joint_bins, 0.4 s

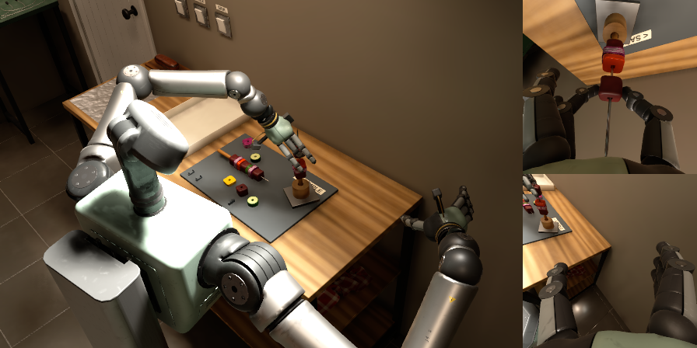R joints -19 63 50 117 -64 11 142, 528 -426 317, 77 48 -42, 62 -72 33, 126, tips 0 -75 145, 23 74 147, 0 74 147, -23 74 147. L joints 106 32 -103 97 -56 -1 31, 649 57 215, 39 -33 -86, 60 80 -3, 29, tips 0 25 145, 23 -78 145, 0 -22 146, -23 -82 144. Torso joints 751. Base. Camera -375 -690 1249, 56 50 -66, 60 -80 -9

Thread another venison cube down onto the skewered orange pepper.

128 128 128 128 128 128 128 255 128 128 128 128 128 128 128 128 128 128 128 128 118 128 125 128 135 120 124 28 128 128 128 128 128 128 128 128 128 128 128 128 128 128 128 128
